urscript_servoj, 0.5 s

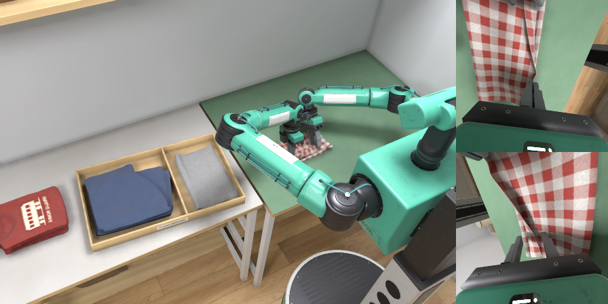R joints 70 18 -86 72 101 -103 -34, 544 -71 812, -59 0 -81, 81 -1 -59, 41. L joints 94 24 -114 98 106 -72 -24, 514 79 847, -26 0 -97, -97 2 26, 2. Torso joints 617. Base. Camera -338 843 2166, 57 -31 -76, -45 -89 3
servoj([1.2141, 0.3183, -1.5001, 1.2546, 1.7665, -1.7936, -0.5927]) # right
rq_move(160) # right
servoj([1.6427, 0.4221, -1.9980, 1.7057, 1.8425, -1.2578, -0.4108]) # left
rq_move(251) # left
set_torso([0.617])
set_base([0.000, 0.000, 0.0000])

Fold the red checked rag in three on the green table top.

servoj([1.1989, 0.3181, -1.4930, 1.2891, 1.7791, -1.7916, -0.5593]) # right
rq_move(167) # right
servoj([1.6446, 0.4223, -1.9963, 1.7086, 1.8429, -1.2587, -0.4081]) # left
rq_move(255) # left
